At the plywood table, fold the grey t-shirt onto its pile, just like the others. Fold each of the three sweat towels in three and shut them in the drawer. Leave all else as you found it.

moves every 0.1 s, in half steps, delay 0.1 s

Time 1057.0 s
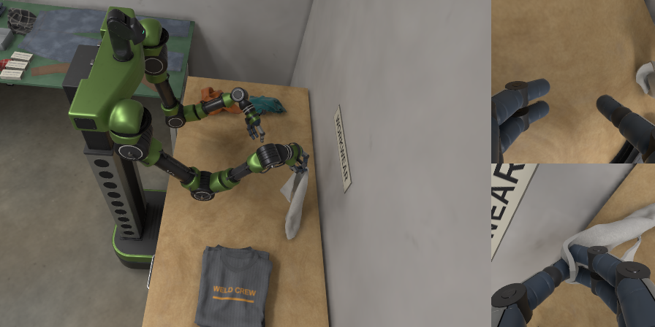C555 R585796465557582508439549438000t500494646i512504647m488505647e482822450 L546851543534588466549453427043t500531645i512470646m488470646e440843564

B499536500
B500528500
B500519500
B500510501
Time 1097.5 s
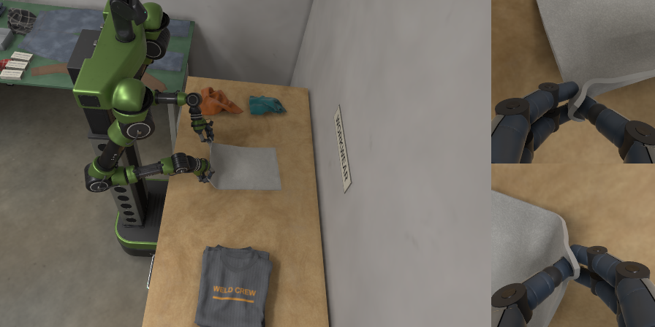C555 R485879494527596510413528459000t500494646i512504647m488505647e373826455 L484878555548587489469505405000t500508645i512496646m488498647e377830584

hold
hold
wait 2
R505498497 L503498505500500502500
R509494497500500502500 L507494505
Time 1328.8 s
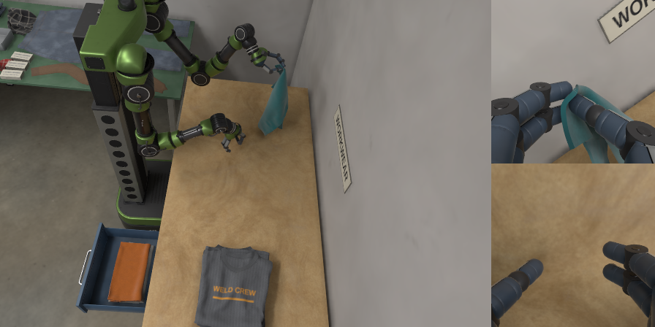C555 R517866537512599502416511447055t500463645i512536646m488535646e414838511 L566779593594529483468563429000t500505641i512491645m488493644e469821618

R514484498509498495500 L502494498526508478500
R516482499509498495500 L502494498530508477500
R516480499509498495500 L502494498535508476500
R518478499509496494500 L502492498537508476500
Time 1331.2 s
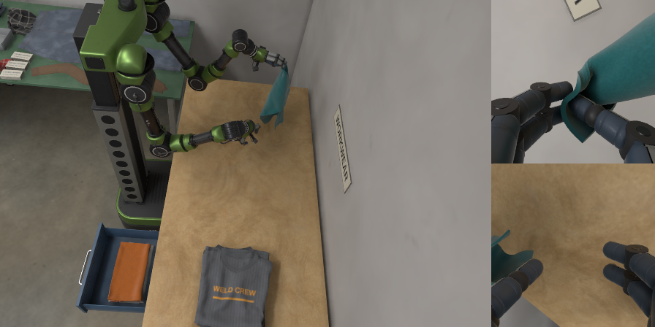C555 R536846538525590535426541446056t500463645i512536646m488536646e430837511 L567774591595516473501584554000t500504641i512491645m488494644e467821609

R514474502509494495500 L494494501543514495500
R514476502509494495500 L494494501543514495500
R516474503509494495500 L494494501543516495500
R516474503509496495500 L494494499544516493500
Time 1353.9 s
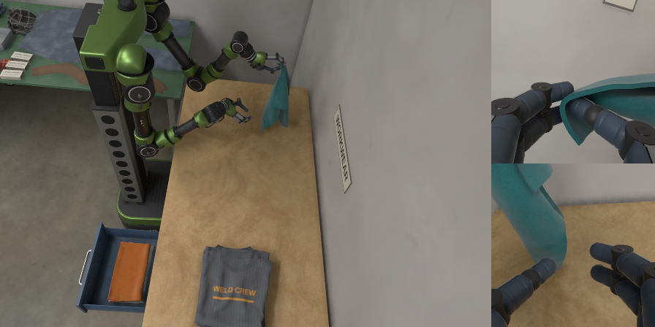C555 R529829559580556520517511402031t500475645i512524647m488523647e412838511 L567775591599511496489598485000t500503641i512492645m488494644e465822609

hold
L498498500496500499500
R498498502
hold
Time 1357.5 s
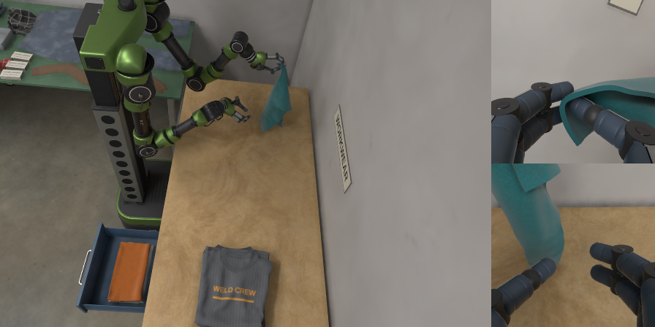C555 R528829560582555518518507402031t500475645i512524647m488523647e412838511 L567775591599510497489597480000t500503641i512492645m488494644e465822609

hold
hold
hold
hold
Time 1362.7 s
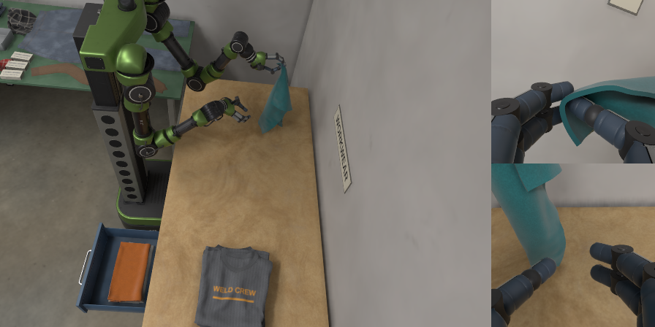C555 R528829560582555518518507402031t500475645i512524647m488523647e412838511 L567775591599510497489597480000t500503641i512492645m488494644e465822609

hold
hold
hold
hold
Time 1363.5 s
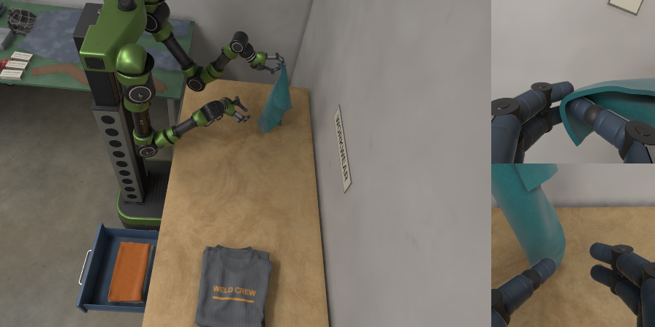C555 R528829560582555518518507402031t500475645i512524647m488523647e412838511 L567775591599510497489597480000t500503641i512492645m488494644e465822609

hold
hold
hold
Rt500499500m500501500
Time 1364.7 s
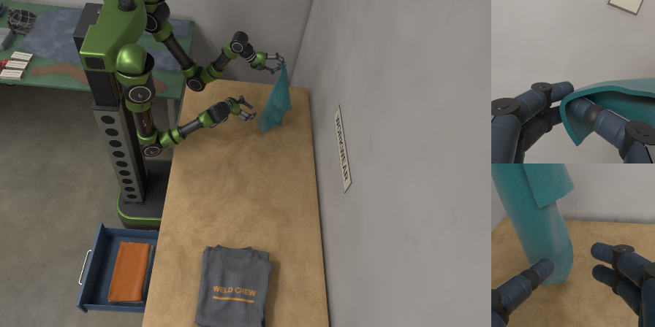C555 R536828565585546525526506404034t500474645i512525647m488525647e417838512 L567775591599511497489597480000t500503641i512492645m488494644e465822609

R544496528501488482500
R544496528503488482500
R546494528503488482500
R546496528503488480500
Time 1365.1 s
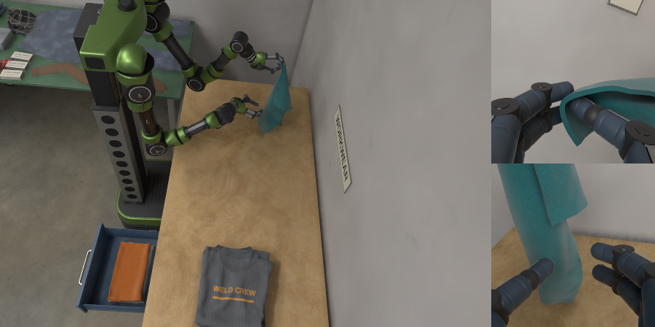C555 R544828570587538532533504406034t500474645i512525647m488525647e423838514 L567775591599510497489597480000t500503641i512492645m488494644e465822609

R546494528501488480500
R544496526501490480500
R537496523501492484500
R527496517502494488500
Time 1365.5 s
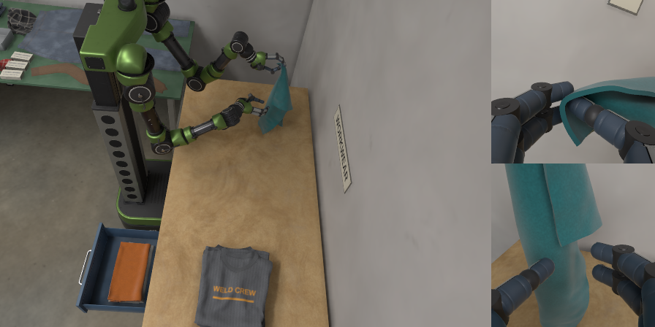C555 R552827575588528538539501408034t500474645i512525647m488525647e429837515 L567775591599511497489597480000t500503641i512492645m488494644e465822609

hold
R505498505
hold
hold
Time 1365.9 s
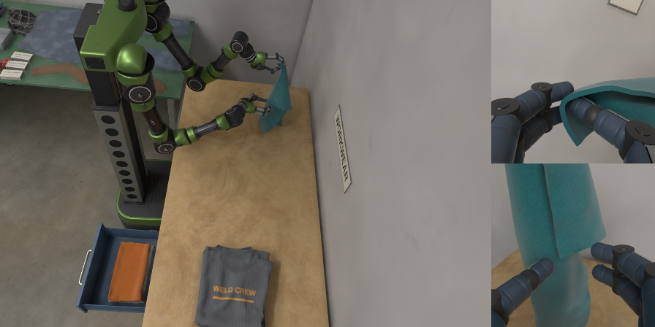C555 R555826576589524539541500409034t500474645i512525647m488525647e432837516 L567775592599510497489597480000t500503641i512492645m488494644e465822609

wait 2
R498502498
R499506496
R501514492
R506522491
R510526490
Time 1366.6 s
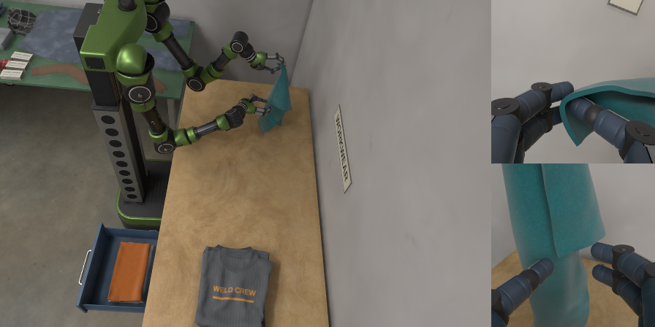C555 R555827576589524540541501409034t500474645i512525647m488525647e432837516 L567775592599510497489597480000t500503641i512492645m488494644e465822609

R512526490
R514522492
R516520493
R521518496
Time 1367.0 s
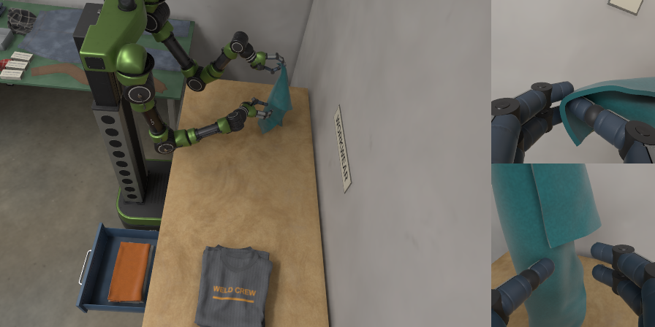C555 R557832574589524540541501409034t500474645i512525647m488525647e433837516 L567775591599511497489597480000t500503641i512492645m488494644e465822609

R525516496
R529512497
R529508497
R527506499
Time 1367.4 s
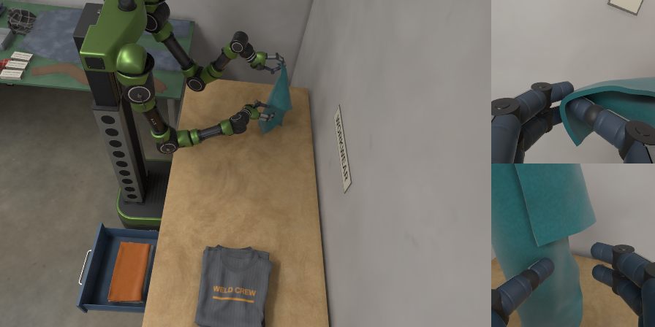C555 R561835574589524540541501409034t500474645i512525647m488525647e436836516 L567775591599510497489597480000t500503641i512492645m488494644e465822609

R522504504
R518500511
R513500519
R511498528
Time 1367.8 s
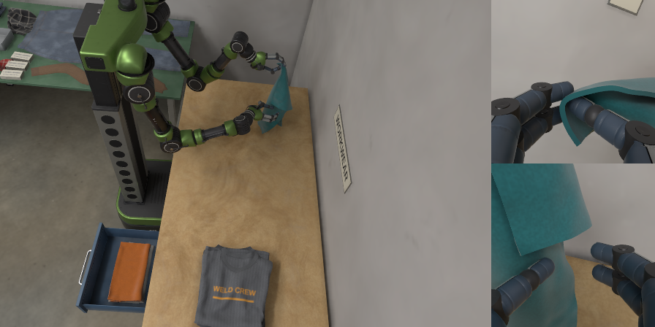C555 R566836574589524540541501409034t500474645i512525647m488525647e440835517 L567775591599510497489597480000t500503641i512492645m488494644e465822609

R509498532
R505498529
R502498523
R500498514
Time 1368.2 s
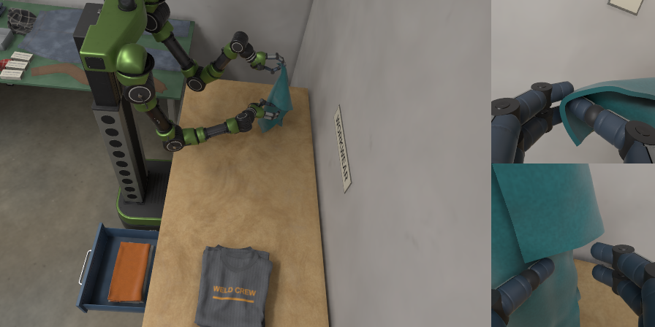C555 R568836578589524539541501409034t500474645i512525647m488525647e442834519 L567775592599510497489597480000t500503641i512492645m488494644e465822609

hold
hold
hold
hold
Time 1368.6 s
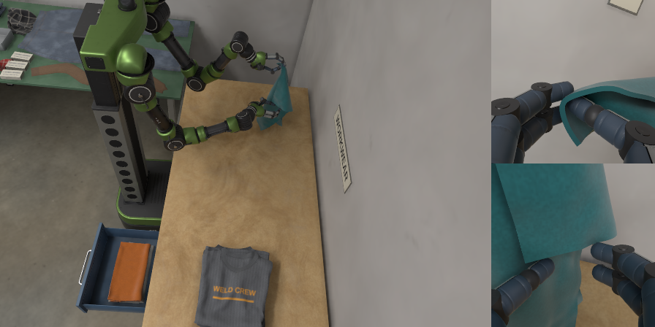C555 R568836580589524540541501409034t500474645i512525647m488525647e443834519 L567775592599510497489597480000t500503641i512492645m488494644e465822609

hold
hold
hold
hold
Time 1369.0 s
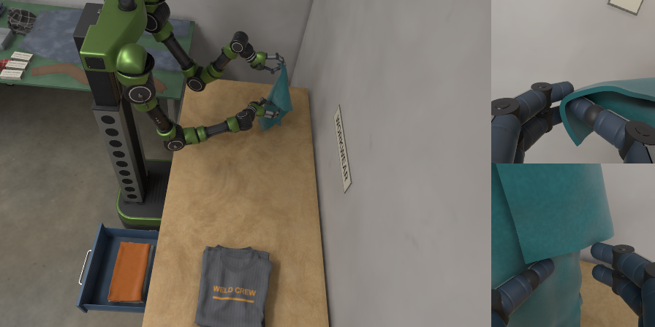C555 R568836580589524540541501409034t500474645i512525647m488525647e443834519 L567775592599510497489597480000t500503641i512492645m488494644e465822609

hold
hold
hold
hold
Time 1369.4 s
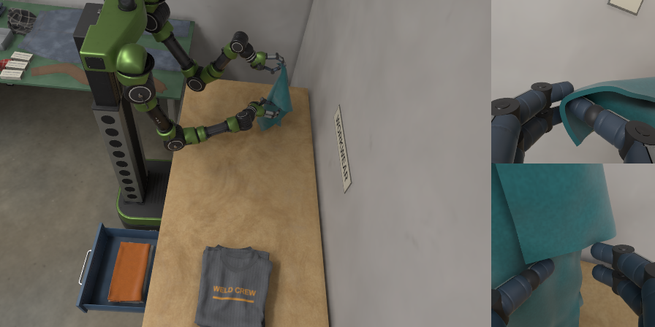C555 R568836580589524540541501409034t500474645i512525647m488525647e443834519 L567775592599510497489597480000t500503641i512492645m488494644e465822609

hold
hold
hold
hold
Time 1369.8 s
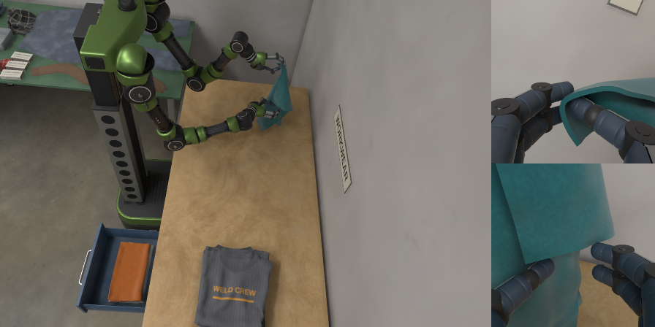C555 R568836580589524540541501409034t500474645i512525647m488525647e443834519 L567775592599510497489597480000t500503641i512492645m488494644e465822609

hold
hold
hold
hold
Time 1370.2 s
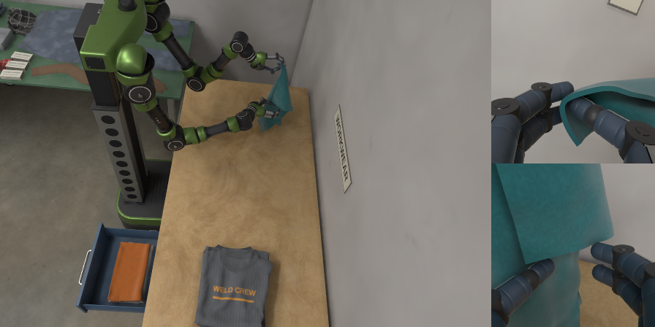C555 R568836580589524540541501409034t500474645i512525647m488525647e443834519 L567775592599510497489597480000t500503641i512492645m488494644e465822609

hold
hold
hold
hold
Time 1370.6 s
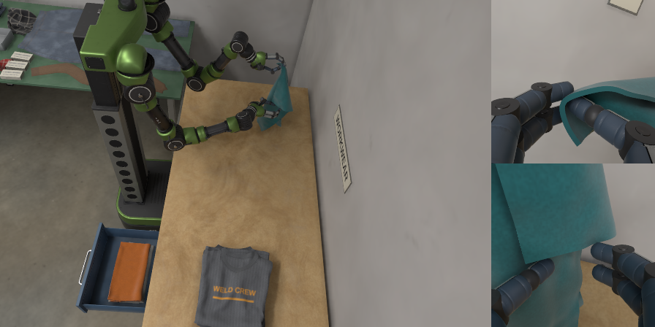C555 R568836580589524540541501409034t500474645i512525647m488525647e443834519 L567775592599510497489597480000t500503641i512492645m488494644e465822609

hold
R496498499501504496500
R496498501501508492500
R493500503504516487500
R493500503505522481500
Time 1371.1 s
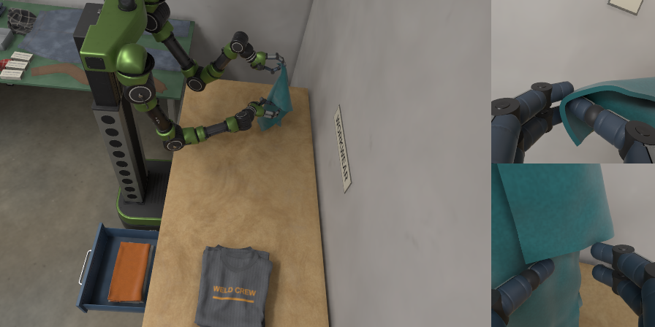C555 R568836580590522537538500408034t500474645i512525647m488525647e442834519 L567775592599510497489597480000t500503641i512492645m488494644e465822609

R491500503508524477500
R492498501506522477500
R492496501506518479500
R494494499505514483500
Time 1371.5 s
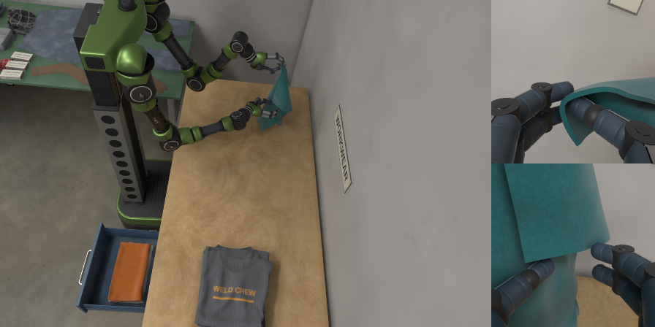C555 R567835580596510527527500404034t500474645i512525647m488525647e437835519 L567775592599510497489597480000t500503641i512492645m488494644e465822609

R494486499505512485500
R494480497504508489500
R494474497501506492500
R496472499
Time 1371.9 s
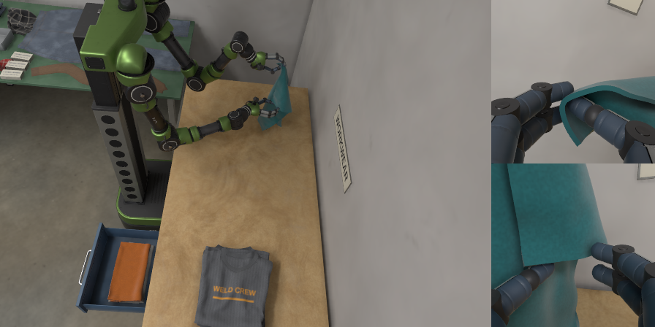C555 R567833580598502520520500402034t500474645i512525647m488525647e435836519 L567775592599511497489597480000t500503641i512492645m488494644e465822609

R496472499
R496476497500502500500
R494478497500502502500
R495480495499500504500
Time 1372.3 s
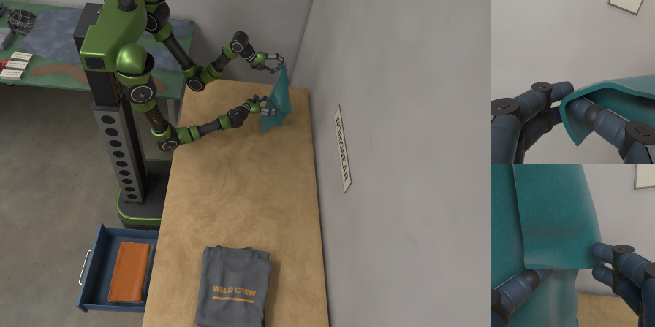C555 R566829580598501519519500402034t500474645i512525647m488525647e435836519 L567775592599510497489597480000t500503641i512492645m488494644e465822609

R494482497499500504500
R496486497499500504500
hold
hold
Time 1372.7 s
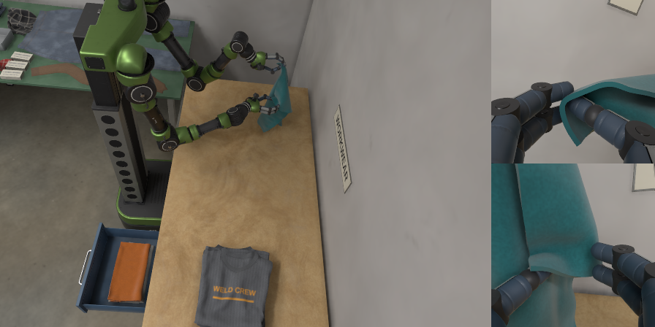C555 R566827579598503519519500402034t500474645i512525647m488525647e435836519 L567775592599510497489597480000t500503641i512492645m488494644e465822609

hold
hold
hold
hold
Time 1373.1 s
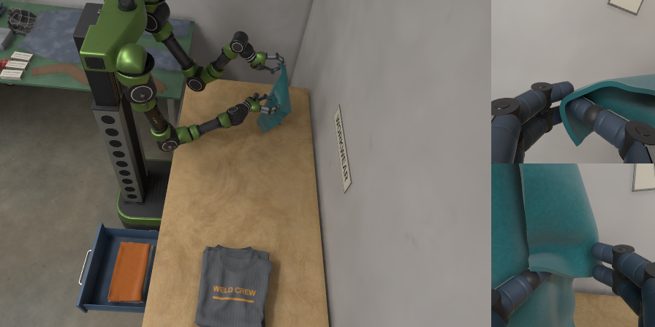C555 R566827579598503519519500402034t500474645i512525647m488525647e435836519 L567775592599510497489597480000t500503641i512492645m488494644e465822609

hold
hold
hold
hold
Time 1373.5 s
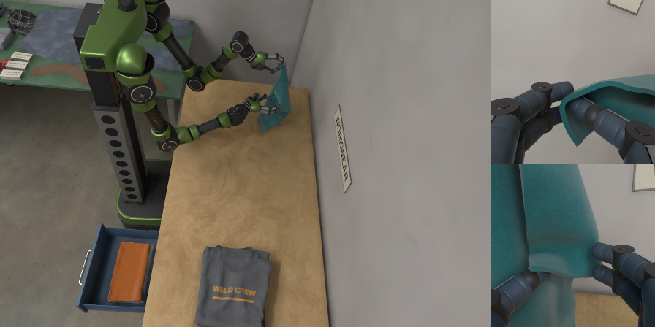C555 R566827579598503519519500402034t500474645i512525647m488525647e435836519 L567775592599510497489597480000t500503641i512492645m488494644e465822609

hold
hold
hold
hold
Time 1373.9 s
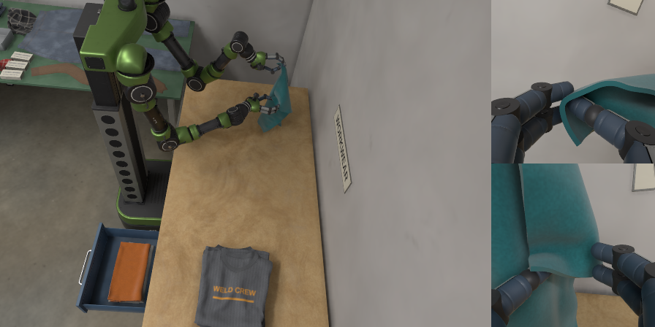C555 R566827579598503519519500402034t500474645i512525647m488525647e435836519 L567775592599510497489597480000t500503641i512492645m488494644e465822609

hold
R498496502t500503500i500496500m500497500
R497494504t500505500i500495500m500495500
R497492506i500495500
R497492506t500505500i500495500m500495500
R497492506t500505500i500495500m500495500
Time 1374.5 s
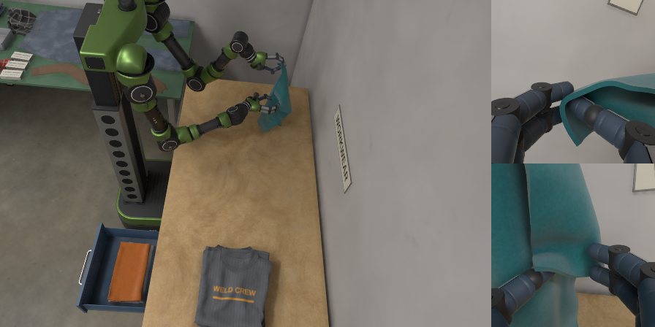C555 R566826580598503519519500402026t500478645i512521647m488521647e435836520 L567775592599510497489597480000t500503641i512492645m488494644e465822609

R497492506t500505500i500495500m500495500
R497492506t500505500i500495500m500495500
Rt500505500i500495500m500495500
R497494506t500505500i500495500m500495500
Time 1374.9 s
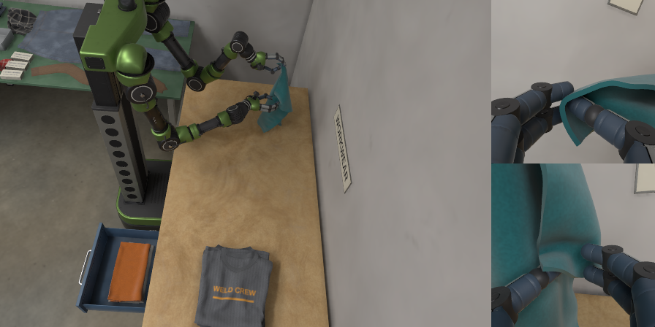C555 R566825581598503519519500402015t500484645i512515647m488516647e435836520 L567775592599510497489597480000t500503641i512492645m488494644e465822609

R497496506t500505500i500495500m500495500
R497496508t500505500i500495500m500495500
R497498508t500505500i500494500m500495500
Rt500505500i500494500m500495500
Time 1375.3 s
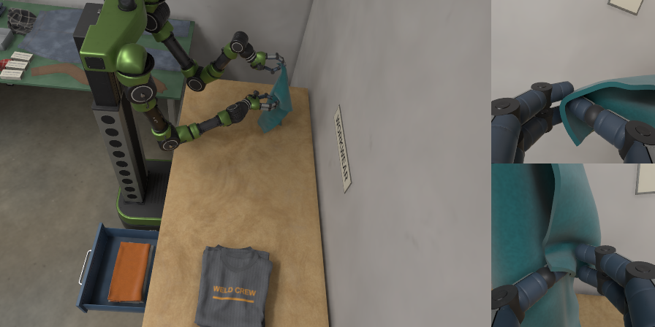C555 R566825581598503519519500402003t500489645i512510647m488510647e435836520 L567775592599510497489597480000t500503641i512492645m488494644e465822609

Rt500505500i500494500m500494500
R498498502t500506499i500493499m500494499
Rt500502499m500493499
Rt500509496i500491496m500493497
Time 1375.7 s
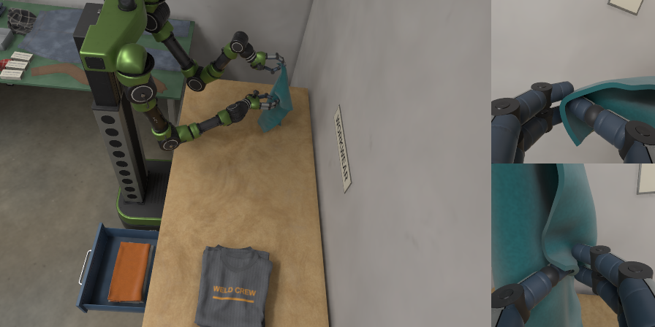C555 R566825582598503519519500402000t500491647i512507649m488507648e435836520 L567775592599510497489597480000t500503641i512492645m488494644e465822609

Rt500520490i500483492m500485493
Rt500529483i500476487m500479488
Rt500531480i500475485m500477486
Rt500530481m500477487
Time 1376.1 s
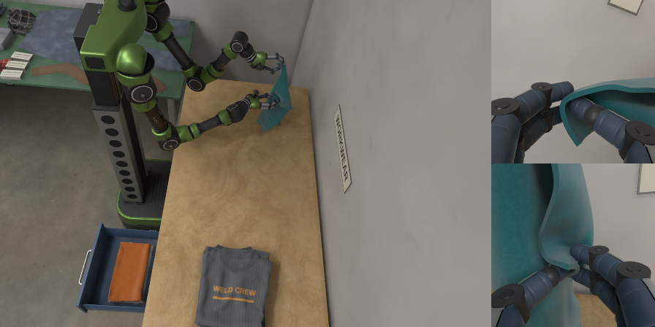C555 R566825582598503519519500402000t500493646i512506648m488505647e435836520 L567775592599510497489597480000t500503641i512492645m488494644e465822609

Ri500475486
hold
hold
hold
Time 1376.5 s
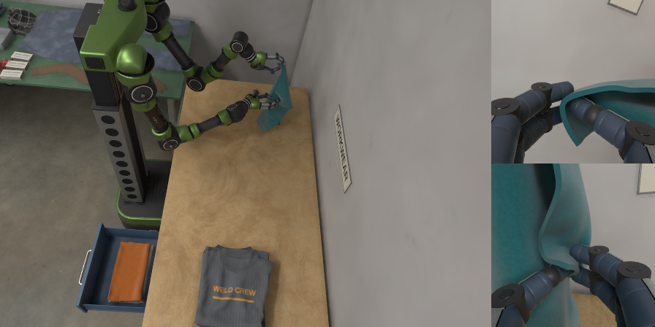C555 R566825582598503519519500402000t500493646i512505648m488504647e436836520 L567775592599510497489597480000t500503641i512492645m488494644e465822609

Rt500529482
hold
hold
hold
hold
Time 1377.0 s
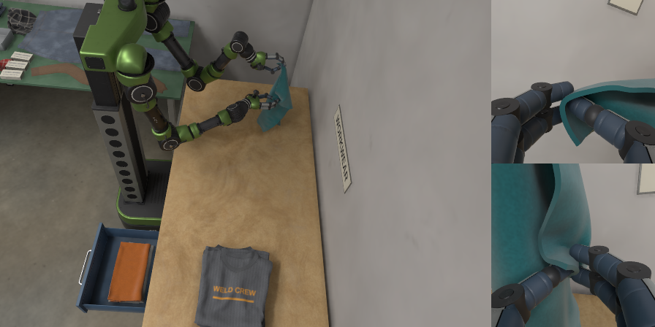C555 R566825582598503519519500402000t500493646i512505648m488504647e435836520 L567775592599510497489597480000t500503641i512492645m488494644e465822609

hold
hold
hold
hold
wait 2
